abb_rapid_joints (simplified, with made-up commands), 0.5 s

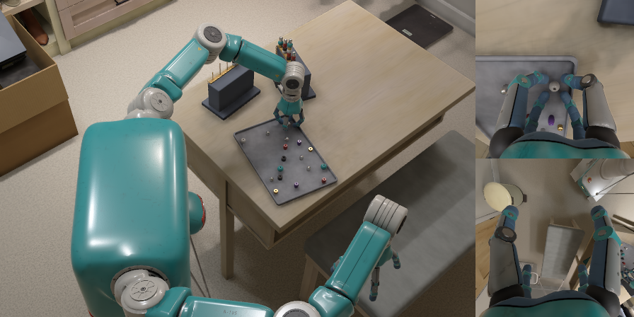R joints 98 46 -71 76 -78 99 142, 528 -178 301, 0 0 -100, 0 100 0, 126, tips 0 -73 123, 72 0 123, 0 72 123, -72 0 123. L joints 58 76 -79 78 -85 65 79, 465 517 20, 0 -1 -100, 40 92 -1, 30, tips 0 22 123, 21 0 123, 0 -21 123, -21 0 123. Torso joints 447. Base. Camera 173 -791 1514, 6 61 -79, 100 -8 1
T_ROB_R: MoveAbsJ [97.8,46.2,-71.3,76.2,-78.0,99.3,141.8], v10, fine, tool0;
T_ROB_R: g_MoveTo 126.1;
T_ROB_R: Set_thumb [0.0,-72.6,123.2];
T_ROB_R: Set_index [72.4,0.0,123.3];
T_ROB_R: Set_middle [0.0,72.4,123.3];
T_ROB_R: Set_ring [-72.4,0.0,123.3];
T_ROB_L: MoveAbsJ [58.1,76.0,-78.6,77.6,-84.8,64.5,78.9], v10, fine, tool0;
T_ROB_L: g_MoveTo 29.9;
T_ROB_L: Set_thumb [0.0,21.9,123.5];
T_ROB_L: Set_index [21.3,0.0,123.0];
T_ROB_L: Set_middle [0.0,-21.4,122.8];
T_ROB_L: Set_ring [-21.4,0.0,123.2];
Set_torso [447.5];
Set_base [0.0,0.0,0.0];

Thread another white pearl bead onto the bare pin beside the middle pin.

T_ROB_R: Set_thumb [0.0,-72.5,123.2];
T_ROB_R: Set_middle [0.0,72.3,123.3];
T_ROB_R: Set_ring [-72.3,0.0,123.3];
T_ROB_L: MoveAbsJ [58.0,76.0,-78.6,77.7,-84.9,64.4,79.1], v10, fine, tool0;
T_ROB_L: g_MoveTo 14.1;
T_ROB_L: Set_thumb [0.0,11.6,123.6];
T_ROB_L: Set_index [13.4,0.0,123.1];
T_ROB_L: Set_middle [0.0,-14.1,123.0];
T_ROB_L: Set_ring [-13.5,0.0,123.4];
Set_base [0.2,0.0,0.0];
